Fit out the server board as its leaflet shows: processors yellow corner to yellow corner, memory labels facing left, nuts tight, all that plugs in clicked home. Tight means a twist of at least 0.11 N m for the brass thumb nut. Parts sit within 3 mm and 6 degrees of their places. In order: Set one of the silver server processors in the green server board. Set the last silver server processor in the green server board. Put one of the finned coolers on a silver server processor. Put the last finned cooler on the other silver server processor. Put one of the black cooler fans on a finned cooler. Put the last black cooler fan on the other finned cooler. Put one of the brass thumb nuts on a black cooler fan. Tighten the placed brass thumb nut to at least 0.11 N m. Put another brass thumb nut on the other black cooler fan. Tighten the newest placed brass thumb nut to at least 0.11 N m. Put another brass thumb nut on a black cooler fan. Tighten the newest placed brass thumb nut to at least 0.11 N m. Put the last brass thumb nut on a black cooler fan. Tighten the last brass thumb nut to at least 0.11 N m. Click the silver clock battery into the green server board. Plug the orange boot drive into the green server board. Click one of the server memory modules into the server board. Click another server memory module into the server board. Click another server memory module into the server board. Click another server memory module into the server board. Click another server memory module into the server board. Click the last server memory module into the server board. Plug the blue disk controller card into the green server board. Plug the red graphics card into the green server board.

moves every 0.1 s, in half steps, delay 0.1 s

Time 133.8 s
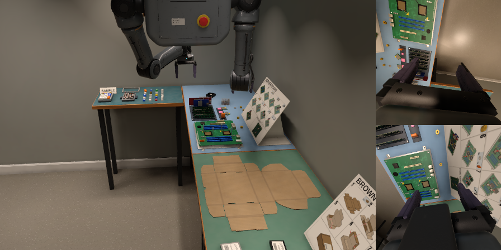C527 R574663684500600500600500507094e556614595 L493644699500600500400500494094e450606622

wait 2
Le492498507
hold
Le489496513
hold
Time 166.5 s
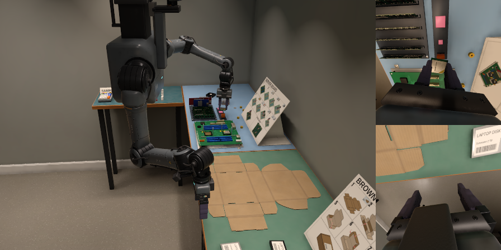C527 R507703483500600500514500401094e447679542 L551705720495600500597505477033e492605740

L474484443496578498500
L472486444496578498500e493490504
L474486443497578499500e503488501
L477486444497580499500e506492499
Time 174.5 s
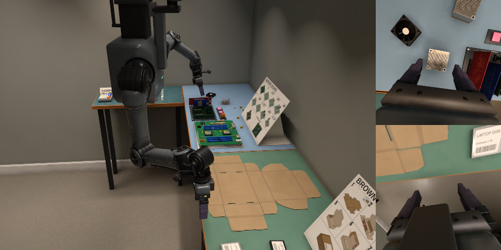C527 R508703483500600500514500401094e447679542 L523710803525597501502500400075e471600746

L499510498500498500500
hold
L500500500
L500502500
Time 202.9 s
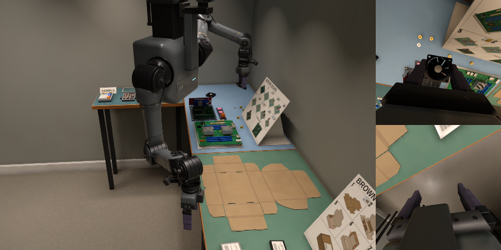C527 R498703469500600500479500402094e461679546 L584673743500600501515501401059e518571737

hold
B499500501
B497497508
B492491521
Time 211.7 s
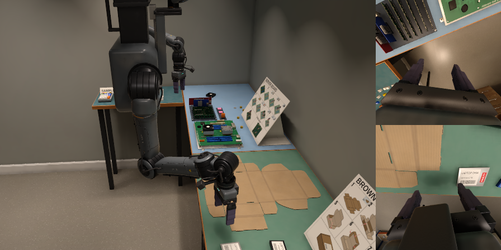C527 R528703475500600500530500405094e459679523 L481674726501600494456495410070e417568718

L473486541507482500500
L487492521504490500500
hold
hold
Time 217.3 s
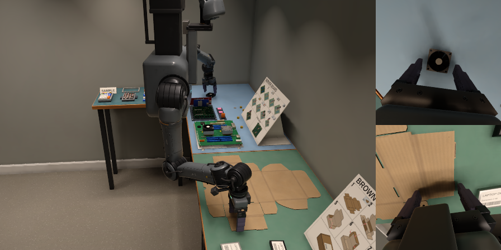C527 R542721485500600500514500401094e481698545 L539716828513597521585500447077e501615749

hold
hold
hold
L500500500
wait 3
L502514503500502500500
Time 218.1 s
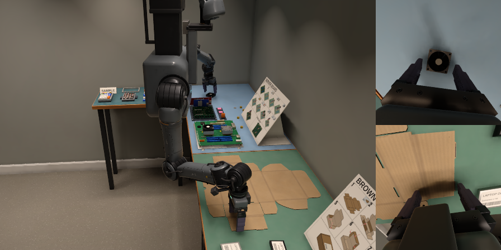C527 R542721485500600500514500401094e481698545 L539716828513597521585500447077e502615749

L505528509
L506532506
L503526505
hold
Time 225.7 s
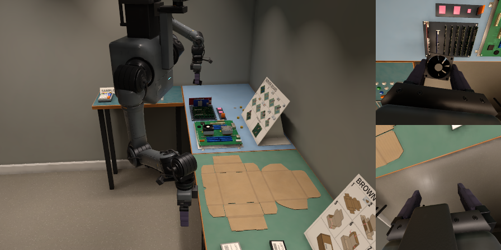C527 R493702473500600500496500400094e444679543 L513674761500600496487496401059e457563736

L539514401494538497500
L540514402494540497500
L538516403494540497500e525518511
L540516402493538495500
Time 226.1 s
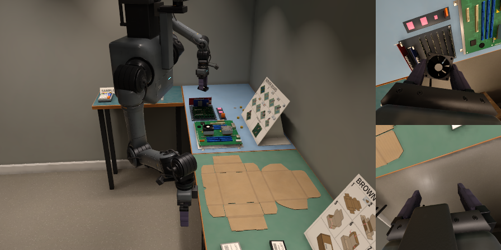C527 R493702473500600500496500400094e444679543 L522677739500600491457492410059e461563737

L540514402494538494500
L538514403494540494500
L540514402494540494500
L540514402494538494500
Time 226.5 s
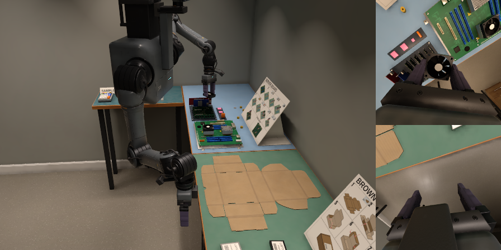C527 R493702473500600500496500400094e444679543 L530681717501599486432491427059e468568740

L540514402494538494500
L538514403494540494500e563550509
L538514403495538491500e565558504
L540514402495538491500e572556500
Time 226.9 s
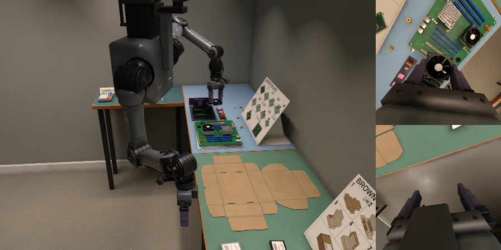C527 R493702473500600500496500400094e444679543 L539684696501598482413492451059e482577742

L540516402495538491500
L542514401495538491500
L538518406495538491500
L531540422495530491500
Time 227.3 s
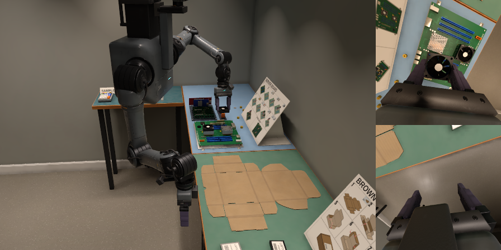C527 R493702473500600500496500400094e444679543 L548687674501598478402497479059e499590741

L523560445497522495500
L511556471498512497500
L502542492
L499526503
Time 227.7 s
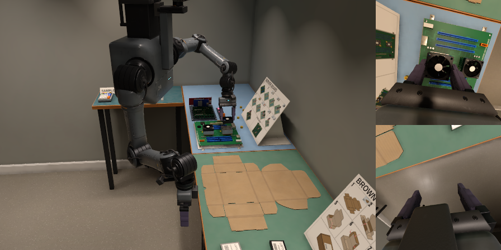C527 R493702473500600499496499400094e444679543 L552699663502597476400500493059e511602736

L499512503
L500504500
hold
hold
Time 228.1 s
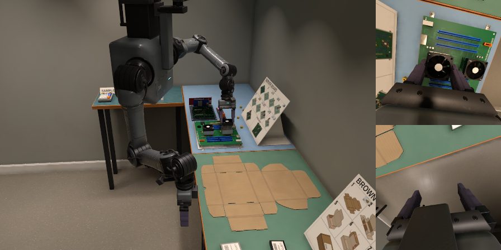C527 R493702473500600500496500400094e444679543 L552701664502597476400500493059e512603735

L498516501
L498532501500502500500
L500536500
L500530500
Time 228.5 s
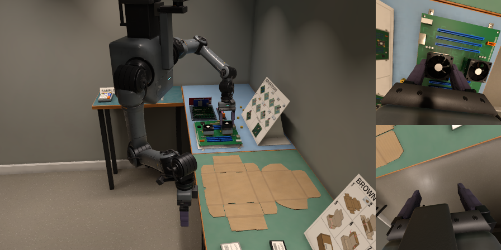C527 R493702473500600500496500400094e444679543 L552706664502597475400500494059e512604735

L500518500
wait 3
L500500500500500500511
hold
hold
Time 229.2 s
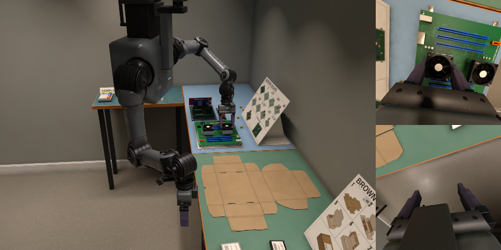C527 R493702473500600500496500400094e444679543 L552709664502597475400500494059e513606734

hold
hold
hold
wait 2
L499464503500498500500
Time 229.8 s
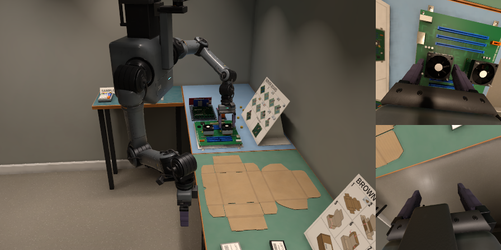C527 R493702473500600500496500400094e444679543 L552709664502597475400500494070e513606734

L501432513501494502496
L506446550505478504500
R501500502 L510478584506460506492
L513500601507450505500
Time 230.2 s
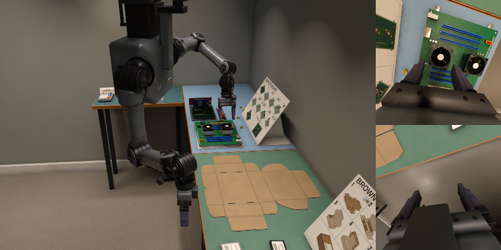C527 R493702473500600500496500400094e444679543 L553699674503598478403498477062e507598738

L514512608509446507496
L517518608507446505500
L522518608506444503496
L524518609506444503500
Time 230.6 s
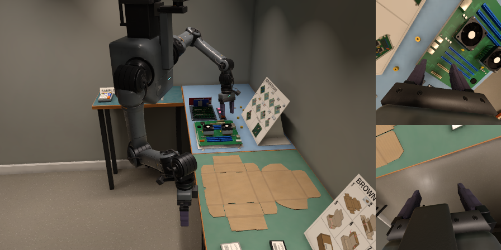C527 R493702473500600500496500400094e444679543 L556701695506599485417497444054e501593740

L528516607505444501495
L531516605506442499500
L533516604506440499496
L536516602505440497500
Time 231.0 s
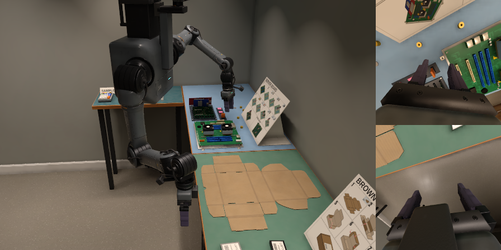C527 R493702473500600500496500400094e444679543 L563705718510599493450499413045e499590741

L540516600504440495496
L544518599504440495500
L548518597503438494496
L551516595502438492500
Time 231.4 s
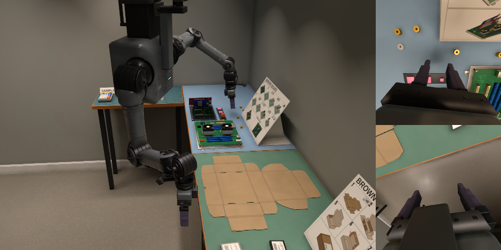C527 R493702473500600500496500400094e444679543 L572709741514599502495502400037e502594740

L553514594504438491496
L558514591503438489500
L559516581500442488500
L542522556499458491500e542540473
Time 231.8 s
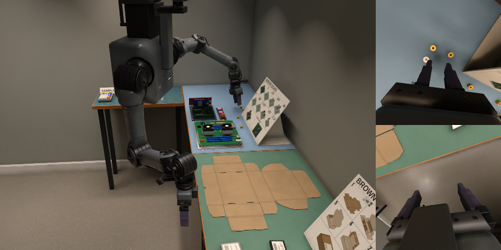C527 R493702473500600500496500400094e444679543 L584712762519598511542502409033e509603736

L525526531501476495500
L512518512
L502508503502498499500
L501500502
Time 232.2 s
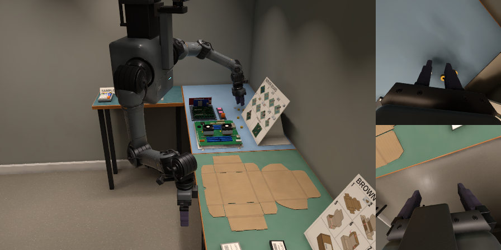C527 R493702473500600500496500400094e444679543 L589717768520597514556500417033e517610732

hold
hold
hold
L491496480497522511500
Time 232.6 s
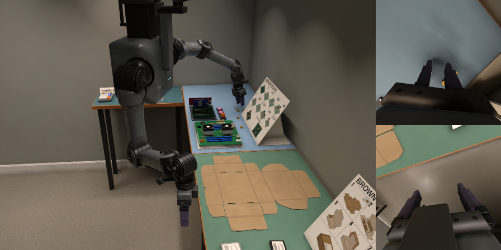C527 R493702473500600500496500400094e444679543 L589717768520597514556500417033e516610732

L481494460494546522500
L478492450492556526500
L475494450490558527500
L481504460492546521500
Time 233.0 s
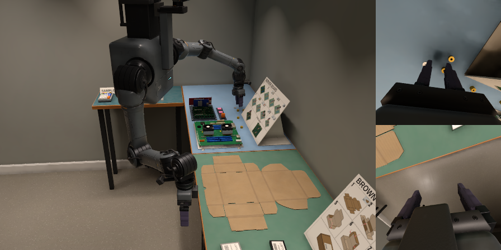C527 R493702473500600500496500400094e444679543 L585715760508600505525503403033e519610730

L489514477494528513500
L494512490497512506500
hold
L500500500
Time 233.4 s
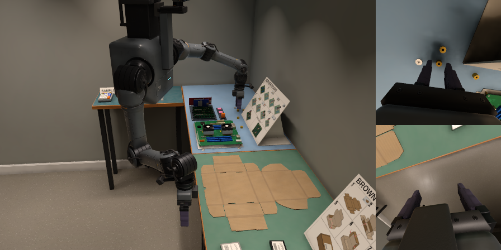C527 R493702473500600500496500400094e444679543 L582717755500600500506500400033e524612727

hold
L500504500
L499514498
L498524497
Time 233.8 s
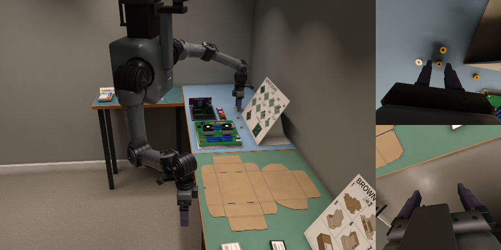C527 R493702473500600500496500400094e444679543 L582718755500600500507500400033e524612726

L498526497
L499522498
L501512502
hold
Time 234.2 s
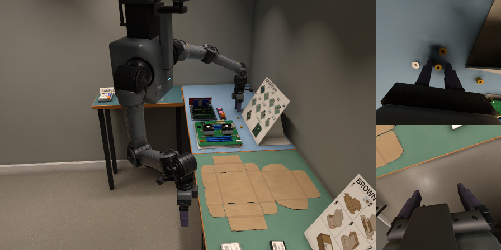C527 R493702473500600500496500400094e444679543 L582723755500600500507500400033e525615725

L500500500
L500500500500500500477
hold
hold
hold
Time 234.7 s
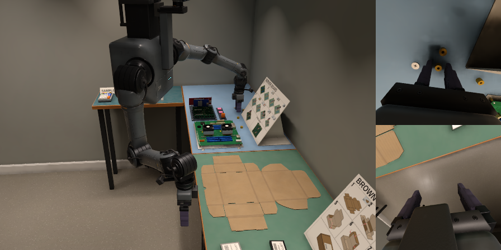C527 R493702473500600500496500400094e444679543 L582723755500600500507500400032e526616724

hold
hold
hold
L500500500500500500495
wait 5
L495476487500488500500
L488452472500470500500
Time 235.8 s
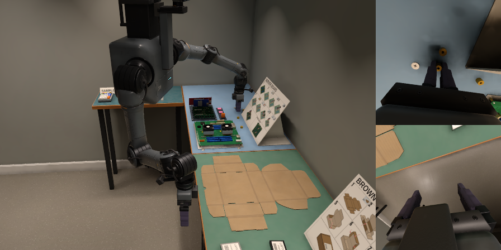C527 R493702473500600500496500400094e444679543 L582723755500600500507500400014e526616724

L478456455500450500500
L472476436498432501500
L468484426498424501500
L468484426500424500500
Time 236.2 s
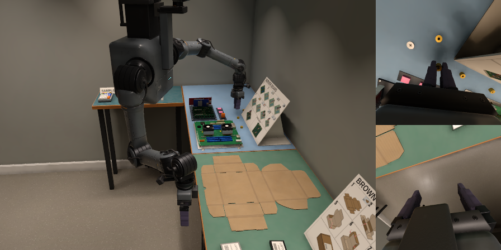C527 R493702474500600500496500400094e444679543 L578715745500600501542501409014e516607733

L469484428500424500500
L469486428497422499500
L469486428498422501500
L469484428498422501500
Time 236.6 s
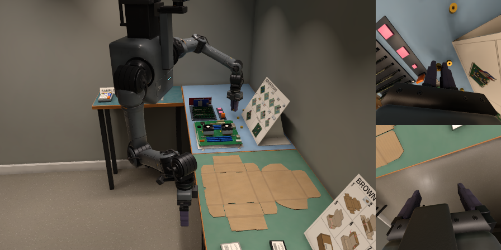C527 R493702473500600500496500400094e444679543 L571711729500600500585500447014e509602737

L469484428500422500500
L467484429500422500500
L469486428498422501500
L469486428498424501500
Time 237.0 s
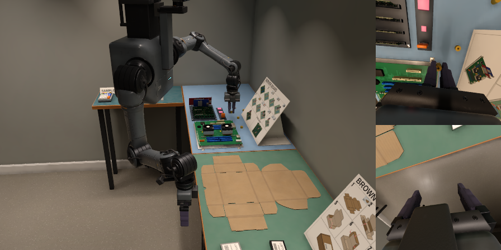C527 R493702473500600500496500400094e444679543 L564708713500600500600500504014e507599738

L469484428500424500500
L469484428500422500500
L469486428498422501500
L469486428498422501500
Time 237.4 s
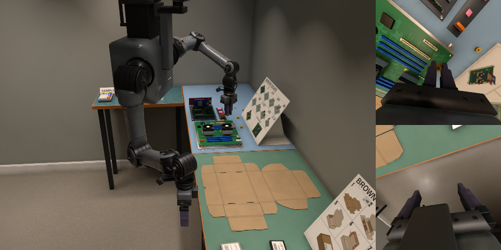C527 R493702473500600500496500400094e444679543 L556704694500600500576499565014e508600737

L469484428500422500500
L470484429500422500500e525516488
L469486432498424501500
L472488436498430501500
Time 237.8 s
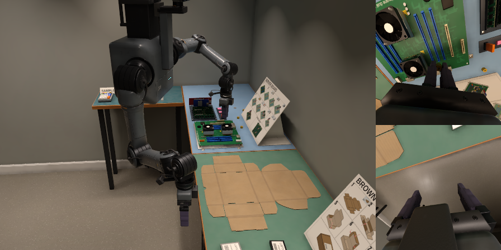C527 R493702473500600500496500400094e444679543 L550701680501600500534499594014e512603735

L478500455501450502500
L489510474501472502500
L496512489500486500500
L497508495500494500500
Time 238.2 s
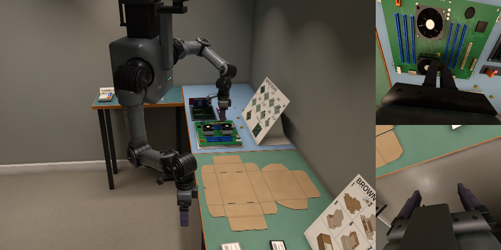C527 R493702473500600500496500400094e444679543 L546701670500600501497499600014e517608732

hold
hold
hold
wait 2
L502508499
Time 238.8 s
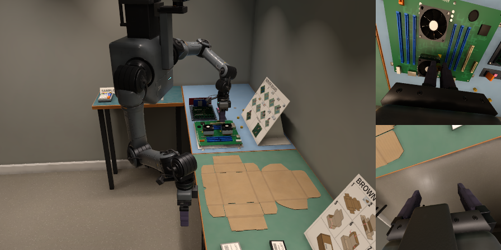C527 R493702473500600500496500400094e444679543 L545702669500600501494499600014e517608732

L502514499
L500516500
L500514500
L500510500
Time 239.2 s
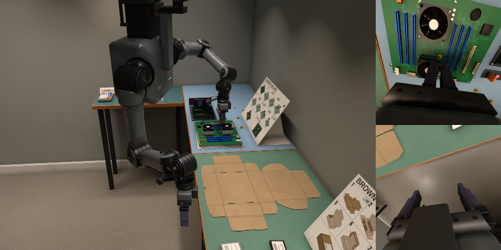C527 R493702473500600500496500400094e444679543 L546704669500600501494499600014e518609731

hold
hold
L500502500498546501500
L500502500498596501500
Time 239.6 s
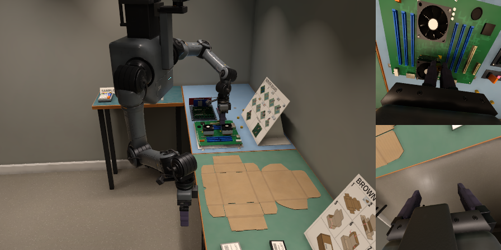C527 R493702473500600500496500400094e444679543 L546705669500600501494499600014e518610731

L500500500500612500504
L500500500499614498500
L500500500499616498500
L500500500500614500500
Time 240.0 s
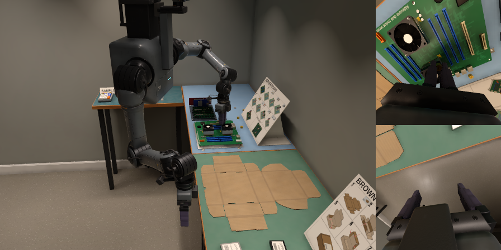C527 R493702473500600500496500400094e444679543 L546705669500600500567500574014e517609731

L500500500502614499500
L500500500502614499500e504494500
L500500500500614500500
L500500500500614500500
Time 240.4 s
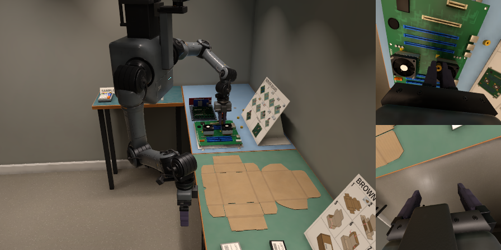C527 R493702473500600500496500400094e444679543 L546705669500600500600500496014e518609731

L500500500500614500500
L500500500500614500500
L500500500500614500500
L500500500500614500500
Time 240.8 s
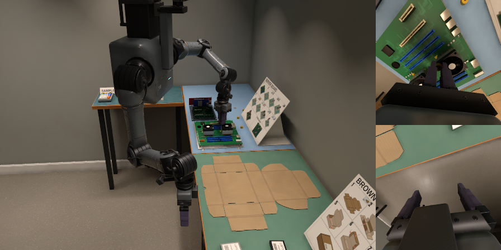C527 R493702473500600500496500400094e444679543 L545705669500600500562500421014e518609731

L500500500500616500500
L500500500500614500500
L500500500500614500500
L500500500500614500500e503494501
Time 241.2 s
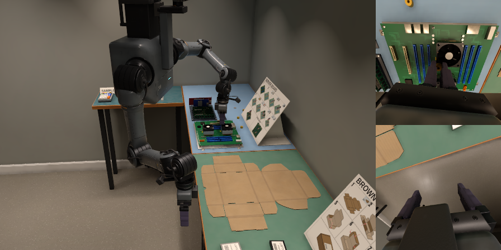C527 R493702473500600500496500400094e444679543 L545705669500600500479500402014e518609731

L500500500500614500500
L500500500500614500500
L500500500500614500500
L500500500500616500500
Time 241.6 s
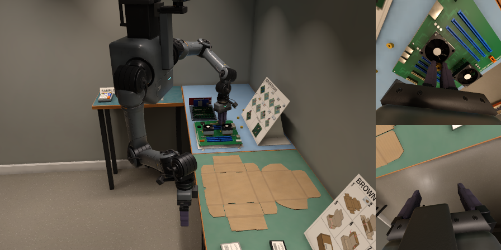C527 R493702473500600500496500400094e444679543 L545705669500600500412500453014e518608731

L500500500500616500500
L500500500500614500500
L500500500500614500500
L500500500500606500510e504490500
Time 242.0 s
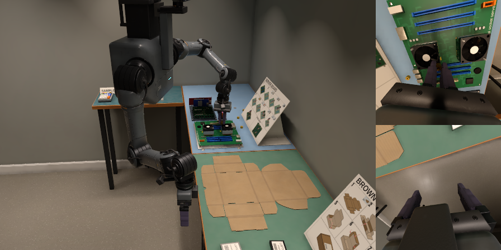C527 R493702473500600500496500400094e444679543 L546705669500600500408500538014e518608731

L500500500500566500509
hold
L500500500500504500500
hold
